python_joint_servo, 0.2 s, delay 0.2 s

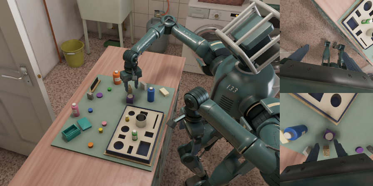R joints 117 56 -124 99 -77 76 -67, 468 -317 105, 0 1 -100, 97 24 1, 48. L joints 126 52 -96 115 -61 101 -116, 362 206 278, 0 0 -100, 0 -100 0, 110. Torso joints 388. Base. Camera 663 706 1024, -17 -71 -68, -97 24 -1
right.servo_j([2.041, 0.984, -2.168, 1.728, -1.340, 1.334, -1.176])
right.gripper.move(0.048)
left.servo_j([2.192, 0.911, -1.680, 2.001, -1.062, 1.757, -2.023])
left.gripper.move(0.110)
torso.move(0.388)
base.move(0.000, 0.000, 0.000)

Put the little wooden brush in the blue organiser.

right.servo_j([2.013, 1.100, -2.187, 1.628, -1.377, 1.343, -1.199])
